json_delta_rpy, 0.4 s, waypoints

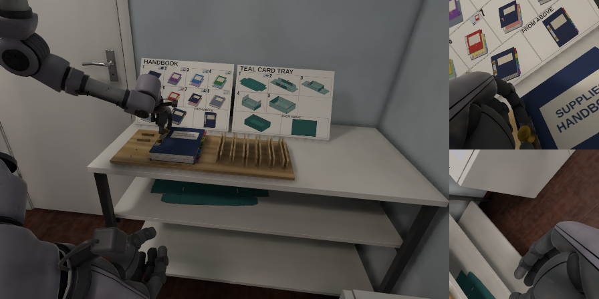R 273 -207 183, 37 90 -23, 26 -34 -91, 16, tips 15 31 124, 22 62 125, 5 62 125, -12 63 122, -31 63 109. L 309 454 55, 1 -1 -100, -29 -96 1, 12, tips 16 -27 108, 23 -66 110, 5 -44 74, -11 -40 66, -27 -38 59. Base. Camera 297 -485 491, 23 85 -48, 97 -23 5

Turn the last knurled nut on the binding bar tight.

{"right": {"position": {"x": 0.2, "y": 0.1, "z": 0.1}, "rotation": {"roll": 0.0, "pitch": 0.0, "yaw": 0.1}, "thumb": {"thumb_x": 0.4, "thumb_y": -0.1, "thumb_z": 0.1}, "index": {"index_x": 0.3, "index_y": 0.7, "index_z": 0.0}, "middle": {"middle_x": 0.0, "middle_y": 0.2, "middle_z": 0.6}, "ring": {"ring_x": -0.2, "ring_y": 0.1, "ring_z": 0.1}, "little": {"little_x": 0.3, "little_y": 0.1, "little_z": 0.0}}, "left": {"position": {"x": -0.7, "y": -2.3, "z": 0.3}, "rotation": {"roll": 0.2, "pitch": 0.4, "yaw": 51.0}, "thumb": {"thumb_x": 0.1, "thumb_y": -0.1, "thumb_z": 0.0}, "index": {"index_x": -0.5, "index_y": 0.3, "index_z": -0.4}, "middle": {"middle_x": 0.0, "middle_y": 0.0, "middle_z": -0.7}, "ring": {"ring_x": -0.2, "ring_y": 0.0, "ring_z": -0.7}}, "base": {"forward": 0.0, "left": 0.1, "turn_left": 0.0}}
